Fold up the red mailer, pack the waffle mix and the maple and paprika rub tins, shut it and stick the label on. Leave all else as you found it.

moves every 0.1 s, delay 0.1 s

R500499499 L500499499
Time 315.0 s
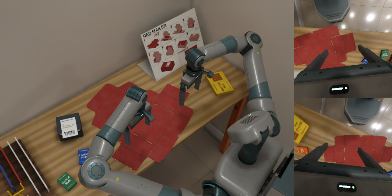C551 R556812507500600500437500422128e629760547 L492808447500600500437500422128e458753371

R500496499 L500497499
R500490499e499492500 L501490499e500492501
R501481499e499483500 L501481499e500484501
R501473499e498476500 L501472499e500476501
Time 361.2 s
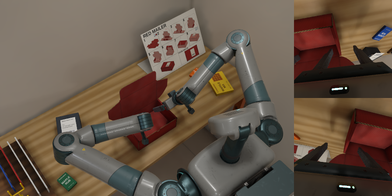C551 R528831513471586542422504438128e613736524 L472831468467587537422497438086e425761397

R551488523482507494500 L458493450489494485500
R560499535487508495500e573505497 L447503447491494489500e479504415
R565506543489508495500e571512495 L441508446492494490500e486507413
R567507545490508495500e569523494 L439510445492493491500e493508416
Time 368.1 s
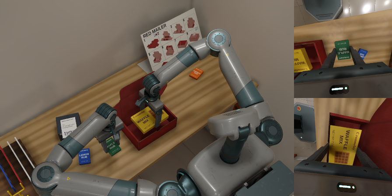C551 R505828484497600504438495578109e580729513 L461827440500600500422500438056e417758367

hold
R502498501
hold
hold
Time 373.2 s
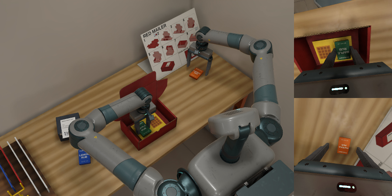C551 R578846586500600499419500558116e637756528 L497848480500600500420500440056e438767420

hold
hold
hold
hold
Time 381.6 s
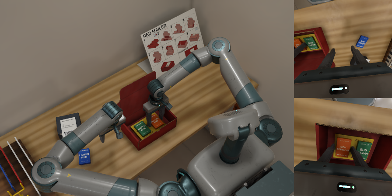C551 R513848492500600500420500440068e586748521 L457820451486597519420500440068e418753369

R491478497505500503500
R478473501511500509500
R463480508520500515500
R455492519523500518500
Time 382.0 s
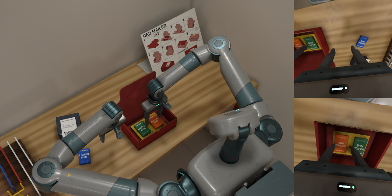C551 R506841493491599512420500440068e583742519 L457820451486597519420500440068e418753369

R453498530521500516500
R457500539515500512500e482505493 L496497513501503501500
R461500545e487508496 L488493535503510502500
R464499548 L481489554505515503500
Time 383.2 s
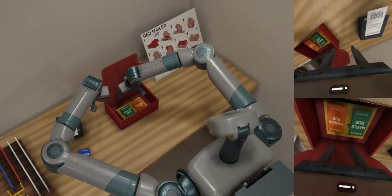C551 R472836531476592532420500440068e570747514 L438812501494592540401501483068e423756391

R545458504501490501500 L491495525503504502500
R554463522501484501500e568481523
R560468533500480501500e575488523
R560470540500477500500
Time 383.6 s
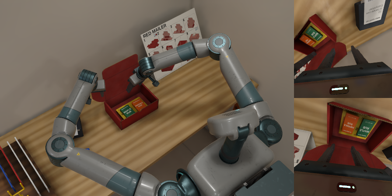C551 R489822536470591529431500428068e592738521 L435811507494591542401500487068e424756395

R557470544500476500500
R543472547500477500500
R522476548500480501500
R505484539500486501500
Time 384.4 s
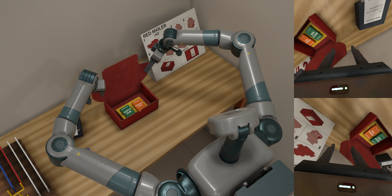C551 R504811559461591517460500409068e613742526 L435811507494591542401500486068e424756395

hold
hold
hold
R500499498 L500499499
R500499498
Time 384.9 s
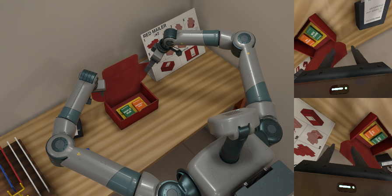C551 R504811559461591517459500409068e613742526 L435811507494591542401500486068e424756395

hold
hold
hold
R493499495496501497500 L507500505496500497500
R487499490494501495500 L513500509494500495500
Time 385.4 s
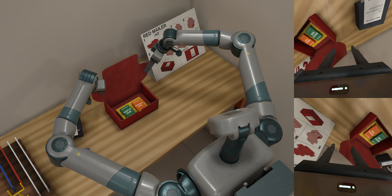C551 R504811558462591517459500409068e612742526 L435811507494591542401500486068e425756396

R491501484500501500500 L518501504499499499500
R502503482509502506500e516493500 L518503493508498506500
R511502478514504511500e532488500 L519502483514497511500
R513499475514505512500 L521499480516495511500
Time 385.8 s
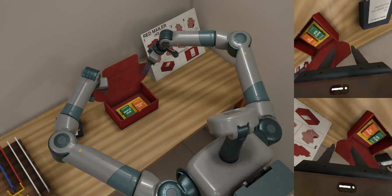C551 R502812554461590520457502410068e614740525 L440812508492590543401499485068e424756394

R509500474507510508500 L522499484510490505500e496499489
R503501475499515504500 L523501491504484498500
R496500473493517502500 L527500497500483493500
R492499470490516503500 L532499500500484490500
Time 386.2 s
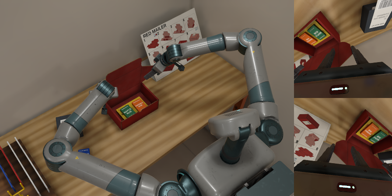C551 R505812546457584533444504417069e616736524 L447812502480584551405496470068e423756392

R489497468490513505500 L534497502501488489500
R487497469490509506500 L534497504503491489500
R489498478493505505500 L524498504503495492500
R494499489496502503500
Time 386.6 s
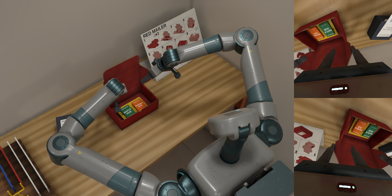C551 R501811535457585530433492427069e613736524 L458811503483585550410508456068e425756397

hold
hold
hold
R497498496499500501500 L500500498496496499460
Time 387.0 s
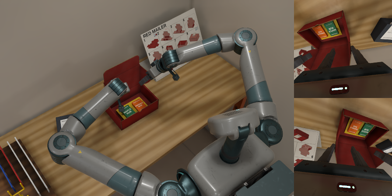C551 R500811534456585529432489428069e613736524 L460811504485585550411510455068e425757397

R494498492499501503500 L498500497492493498460
R492499490498501503500 L498500497488490498460
R492499490498502504500e493502500 L498500497487489498472
R492499490e494501500 L498500496487489499500
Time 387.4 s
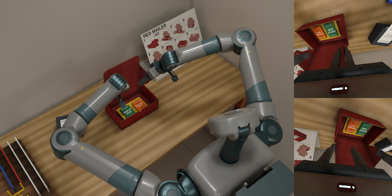C551 R498811531454584528431486429069e611737524 L458812503481591538417506445004e429754403

R493500489499501504500e495502500 L501502496489490499500
R497505488503500507500 L504507494499491502500e506496509
R501510485507499510500 L507514489508493506500e497503496
R504514484509499511500 L508519486515496510500
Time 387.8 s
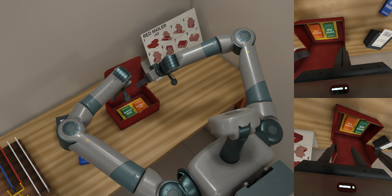C551 R497813528448580531432483429069e612738524 L460812502474591533423501436002e431751407

R505516486508500510500 L508522486516498511500
R506516488508501508500 L507523487516499511500
R506517490507502507500 L508523488515499512500
R507517492508501507500 L506524490515501513500
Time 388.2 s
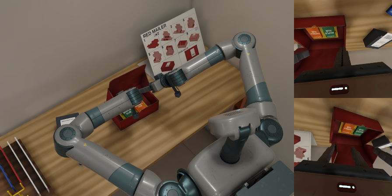C551 R499819523440570539433483428069e614746527 L462819497459575552424503435002e429757404

R506518493508501507500 L505524490514502514500
R507518494508500507500 L504525491514503514500e500530505
R508515493507500505500 L504523492513503514500
R520499489503502500500 L503517494508503510500
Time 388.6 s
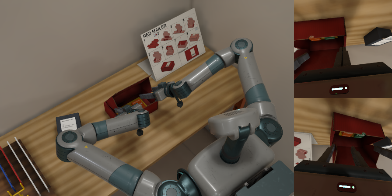C551 R501825521435561546434485427069e615757529 L463827494449554567421502438002e429768406

R534481486498505494500
R548470498493505489500e533457493
R555470514490505487500e549454490
R552471529487507488500
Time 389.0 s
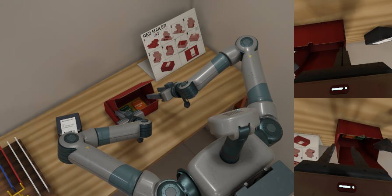C551 R515818521444569546429488431068e625746527 L463828494448549570420501440002e429771406

R541468534483512490500
R519461531479519493500
R499454525477526495500
R484451518476532497500
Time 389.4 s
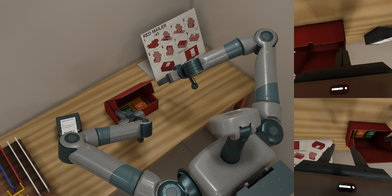C551 R524806532460583538415481451068e633735523 L464828494448549570420501439002e429771406

R476452512476535498500e453469490
R469459502477537499500e445473489
R463467493480537501500e440477487
R455478481483539502500e434482485
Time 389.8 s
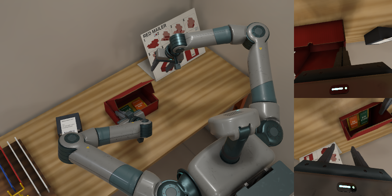C551 R514791535476593526403475498068e616724519 L464828494448549570420501440002e429771406

R449486471486540503500e430485482
R445492465488541503500e427489478
R444495462489541503500e427493475
R447498461489540503500e432497473
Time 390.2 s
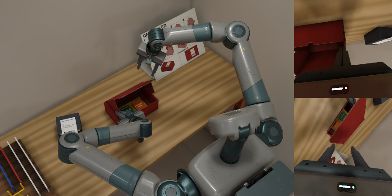C551 R495787524485597520416476549068e591719512 L464828494448549570420501440002e429771406

R453502461490536503500e440500474
R471512463493526502500
R490522466496515502500
R506532471498507501500
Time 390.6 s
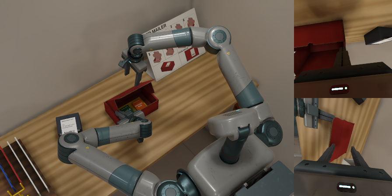C551 R483790511489598516439481577068e576719505 L464829493448549570420501440002e429771406

R512538477
R510544485
R506543491
R504521497
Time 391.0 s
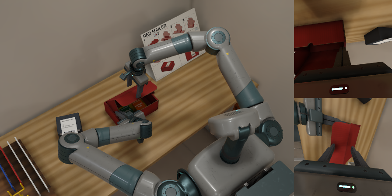C551 R486804505489598515441481579068e576723508 L464829493448548570420501440002e429771406

R504496501
R505480509
R505479516
R504486516
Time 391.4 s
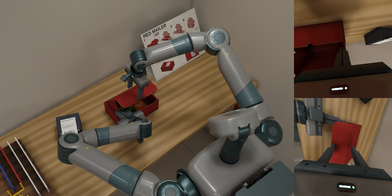C551 R486801506489598515441482579068e578723508 L464829493448549570420501440002e429771406

hold
hold
R501498501
hold
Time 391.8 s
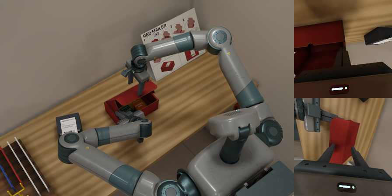C551 R487800509489598515441482579068e578722509 L464829493448549570420501440002e429771406

hold
hold
R502500501
hold
R502500501
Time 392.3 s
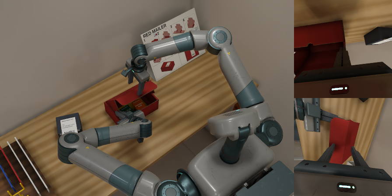C551 R487799509489598515441482579068e579722509 L464829493448549570420501440002e429771406

hold
hold
R501500501 L501501500499499499534
R501501501 L502499498
R501501502 L510491487495500497500
